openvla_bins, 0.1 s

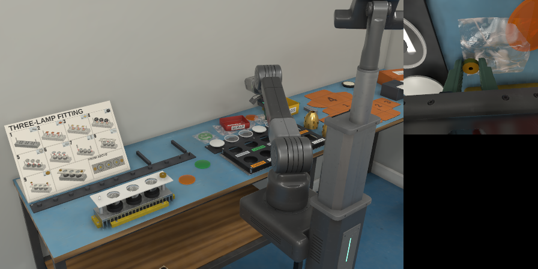R 348 -82 2244, 18 81 55, -56 -38 74, 23. Base. Camera 975, -1 -89 -46

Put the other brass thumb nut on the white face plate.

127 128 127 128 128 128 40 128 128 128
